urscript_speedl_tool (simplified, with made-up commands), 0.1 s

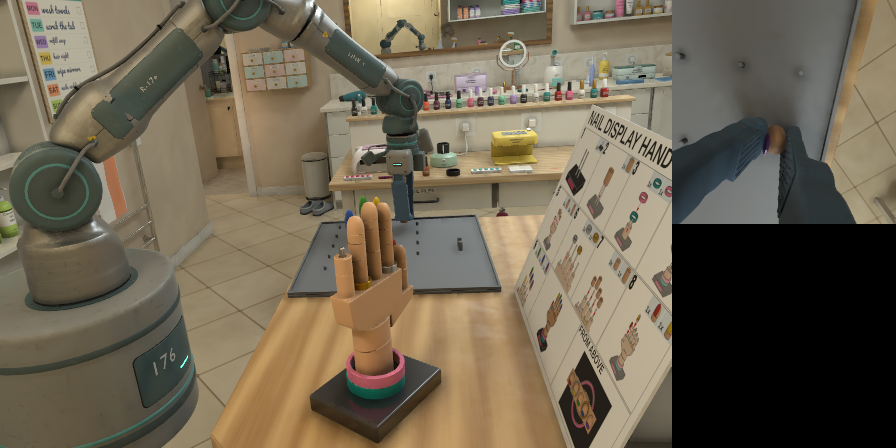R 115 376 1114, 0 100 0, 28 0 96, 17. Camera 1291, -3 33 95, 100 10 0

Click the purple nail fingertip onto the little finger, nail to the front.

speedl(in_tool([-0.017, -0.169, -0.151, 0.00, 0.01, 0.48]), a=5)
rq_move(255)
